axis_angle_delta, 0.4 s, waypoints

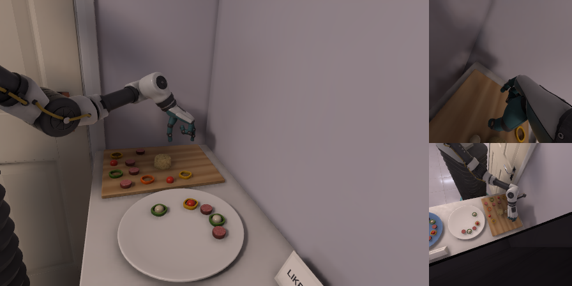R 655 -207 90, -1 0 -100, 79 -61 -1, 46, tips 15 5 124, 15 89 126, 7 43 74, -10 41 66, -22 39 59. Base. Camera 8 -722 432, 80 46 -39, 53 -84 11

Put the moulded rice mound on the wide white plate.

position: -0.7 0.4 0.6; rotation: -0.56 -0.82 0.05 0.3; gripper: 4.6; thumb: 0.0 0.0 0.0; index: 0.0 0.0 0.0; middle: 0.0 0.0 -0.2; ring: 0.0 0.0 0.0; little: 0.0 0.0 -0.1
base: -6.7 4.7 -4.7
